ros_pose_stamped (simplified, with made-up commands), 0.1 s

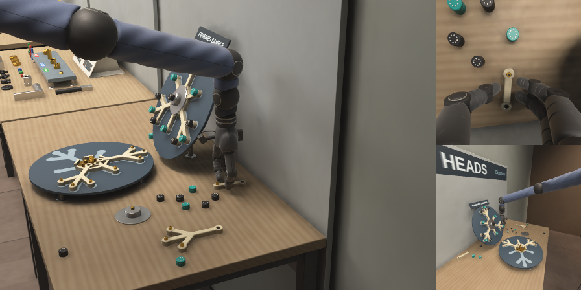R 713 -815 31, 2 3 -100, 63 77 4, 30, tips 0 -27 176, 15 26 178, -15 25 178. Base. Camera -595 -1781 822, 73 56 -39, 60 -80 -2
pose: {position: {x: 0.7126, y: -0.8151, z: 0.0314}, orientation: {x: 0.335, y: 0.942, z: 0.017, w: 0.005}}
gripper: {position: 0.0303}
thumb: {thumb_x: 0.0000, thumb_y: -0.0274, thumb_z: 0.1761}
index: {index_x: 0.0152, index_y: 0.0256, index_z: 0.1778}
middle: {middle_x: -0.0152, middle_y: 0.0252, middle_z: 0.1778}
base: {forward: 0.0000, left: 0.0000, turn_left: 0.000}

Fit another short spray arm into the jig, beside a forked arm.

pose: {position: {x: 0.7126, y: -0.8150, z: 0.0192}, orientation: {x: 0.336, y: 0.942, z: 0.017, w: 0.006}}
thumb: {thumb_x: 0.0000, thumb_y: -0.0271, thumb_z: 0.1759}
index: {index_x: 0.0152, index_y: 0.0257, index_z: 0.1777}
middle: {middle_x: -0.0152, middle_y: 0.0248, middle_z: 0.1778}
base: {forward: -0.0001, left: 0.0000, turn_left: 0.000}
